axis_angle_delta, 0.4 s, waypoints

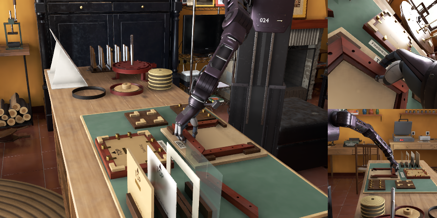R 570 -291 47, -11 16 -98, 43 -88 -19, 23, tips 11 20 104, 19 55 105, 5 56 106, -8 36 47, -18 35 43. Base. Camera 1677 -204 568, -92 -15 -35, -16 99 2

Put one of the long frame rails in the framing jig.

position: 0.1 -0.3 -0.5; rotation: -0.21 -0.85 0.48 2.5; gripper: 0.8; thumb: 0.4 1.9 -0.6; index: 0.0 -0.6 -0.1; middle: -0.1 -0.8 -0.2; ring: 0.0 -0.1 0.0; little: 0.0 0.0 0.0
base: 0.0 0.0 0.0
